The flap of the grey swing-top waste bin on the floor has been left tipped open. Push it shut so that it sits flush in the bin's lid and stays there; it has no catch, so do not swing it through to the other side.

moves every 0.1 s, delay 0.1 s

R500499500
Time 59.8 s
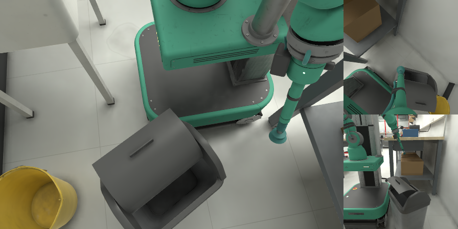C572 R549617278512593465453474415040e515487376

hold
Re500497498
R499499501
hold
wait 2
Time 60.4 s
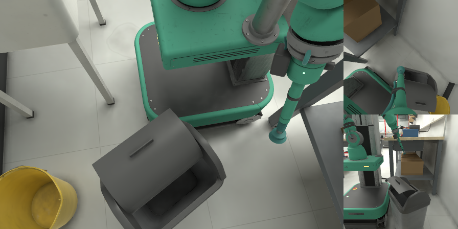C572 R549617278512593465453474415040e516486376

hold
hold
hold
R498499500
R488501500499504499500
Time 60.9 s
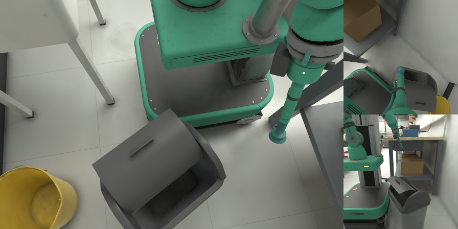C572 R549617278512593465453474415040e516486376

R476502500498508497500
R463504500498512496500
R454505499497515495500
R450506499497517495500
R450506499497517496500
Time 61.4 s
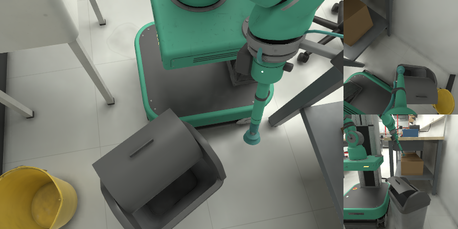C572 R531619277511591459436475428040e514487381

R452507499497516496500
R455507499496516497500
R456508499496515497500
R456509499496515497500
R455509499496515497500
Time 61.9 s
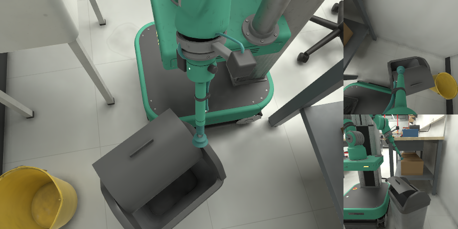C572 R507623276506587451415479451040e514492383

R455510499496515497500
R454512499496515497500
R453513499496515498500
R452515498495515498500
R452519497495515497500
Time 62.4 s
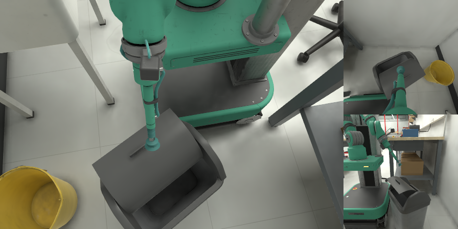C572 R481630275498583444404483478040e514503381

R453523497495514497500
R457528497494512498500
R465531497494510498500
R499497499500500500500
hold
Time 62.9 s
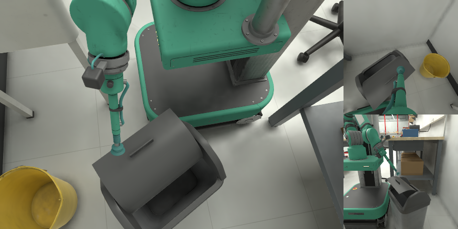C572 R466639274494580441401487493040e511511377

R498496500499501500500
hold
hold
R501498501500500500500
hold
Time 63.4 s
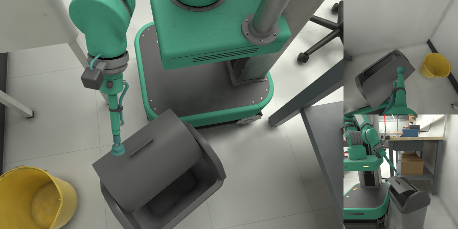C572 R466639274494580440401488493040e511511377

R500498500
R501499500500500500500
hold
hold
R489514498501502500500
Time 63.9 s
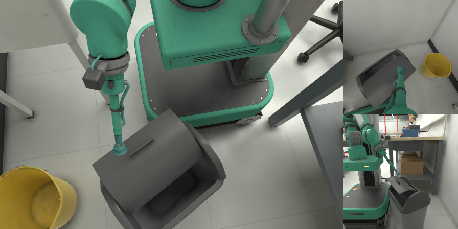C572 R467640274495580441401489493040e511511377

R479530495502503500500
R500498499500500500500
hold
hold
hold
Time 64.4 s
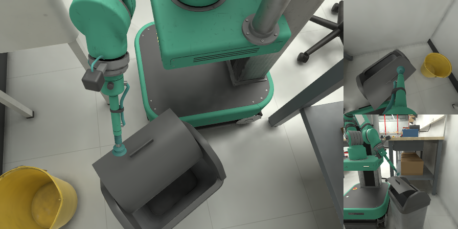C572 R467640274495581441401489493040e510511376

hold
hold
hold
hold
hold
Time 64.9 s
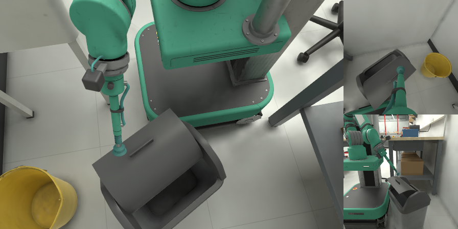C572 R467640274495581441401489493040e510511376

hold
hold
hold
hold
hold
